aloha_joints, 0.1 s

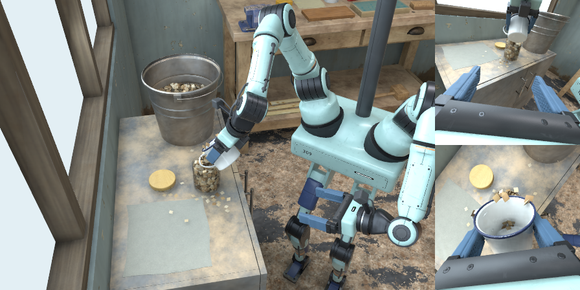R joints -18 19 -6 98 -49 76 -61, 380 -259 986, -3 -49 -87, -100 -2 4, 81. L joints -12 37 -31 100 74 86 35, 401 53 960, 3 -98 -21, -100 -3 0, 94. Torso joints 303. Camera 1086 274 1748, -61 -47 -64, -59 81 -3
[-0.216, 0.645, -0.534, 1.746, 1.300, 1.502, 0.606, 1.00, -0.314, 0.337, -0.111, 1.702, -0.855, 1.331, -1.066, 0.86, 0.303]

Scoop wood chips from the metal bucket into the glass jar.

[-0.217, 0.644, -0.534, 1.747, 1.300, 1.501, 0.606, 1.00, -0.304, 0.310, -0.112, 1.701, -0.842, 1.341, -1.091, 0.76, 0.303]
